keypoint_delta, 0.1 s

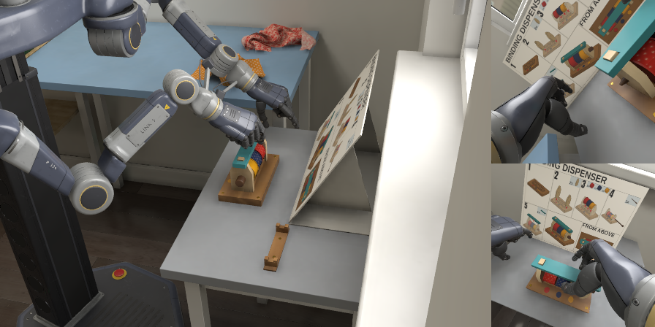R -37 761 1196, 11 91 40, 96 1 -27, 35, tips 15 12 125, 15 81 126, 6 44 74, -10 39 64, -22 40 58. L 54 829 1367, 29 95 8, -85 22 47, 55, tips 15 1 124, 15 -95 126, 6 -43 74, -10 -41 66, -21 -39 60. Base. Camera 895, -3 57 82, 100 5 0

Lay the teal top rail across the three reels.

R479471493495499501504500499t500500500i500500500m500500500r500500501l500500501 L500500500496501502504499498t500500500i500500500m500500500r500500500l500500499 B500500500
